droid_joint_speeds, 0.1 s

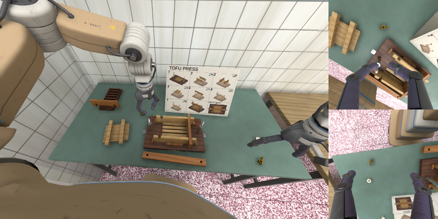R joints 126 48 -130 123 -67 12 70, 330 -332 179, 0 0 -100, 0 100 0, 126, tips 0 -74 146, 0 74 147. L joints 110 17 -115 97 -69 15 -51, 404 174 164, 1 1 -100, 77 -64 0, 25, tips 0 21 146, 0 -21 147. Torso joints 533. Base. Head 14 52. Camera 93 18 596, 60 15 -79, 25 -97 0

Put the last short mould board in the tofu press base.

[0.00, 0.00, 0.00, 0.00, 0.00, 0.00, 0.00, 0.00, 0.000, 0.000, 0.000, 0.000, 0.000, 0.000, 0.02, 0.52, -0.13, -0.10, -0.08, 0.00, -0.04, 0.80, 0.000, 0.000, 0.000, 0.000, 0.000, 0.000, 0.000, 0.000, 0.000, 0.00, 0.00, 0.00]
